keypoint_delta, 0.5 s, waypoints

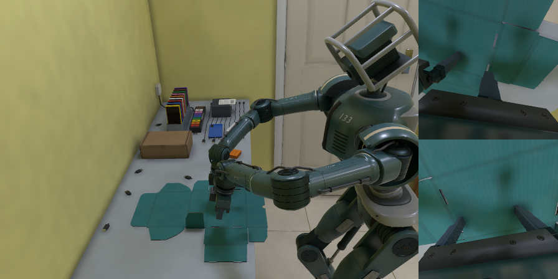R -12 860 1093, -1 100 0, -6 0 -100, 109. L -23 812 942, -18 98 11, -6 10 -99, 0. Base. Camera 874, -3 48 88, 100 7 0

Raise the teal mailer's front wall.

R500515501501500504501500495 L645518509442481482442484483 B500500500
